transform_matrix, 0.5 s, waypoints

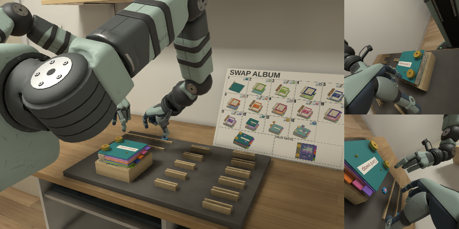R 520 -70 117, 24 19 -95, 17 96 23, 42, tips 13 3 100, 13 78 103, 5 37 62, -8 34 56. L 491 51 126, -1 0 -100, 48 88 0, 48, tips 13 4 104, 13 -75 101, 5 -37 62, -8 -34 55. Base. Camera -209 -526 470, 83 45 -33, 47 -88 -3
right matrix: -0.956 0.173 0.237 0.520 0.220 0.957 0.188 -0.070 -0.194 0.231 -0.953 0.117; gripper: 0.042; thumb: 0.013 0.003 0.100; index: 0.013 0.078 0.103; middle: 0.005 0.037 0.062; ring: -0.008 0.034 0.056
left matrix: -0.877 0.480 -0.005 0.491 0.480 0.877 0.000 0.051 0.005 -0.003 -1.000 0.126; gripper: 0.048; thumb: 0.013 0.004 0.104; index: 0.013 -0.075 0.101; middle: 0.005 -0.037 0.062; ring: -0.008 -0.034 0.055
base: 0.000 0.000 0.000

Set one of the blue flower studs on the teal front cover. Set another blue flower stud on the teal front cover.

right matrix: -0.949 0.164 0.270 0.593 0.192 0.978 0.080 -0.044 -0.251 0.127 -0.960 0.081; gripper: 0.023; thumb: 0.014 0.014 0.091; index: 0.013 0.066 0.091; ring: -0.008 0.034 0.055
left matrix: -0.976 0.217 -0.004 0.517 0.217 0.976 -0.005 0.040 0.003 -0.006 -1.000 0.090; gripper: 0.032; thumb: 0.012 -0.007 0.092; index: 0.013 -0.064 0.091
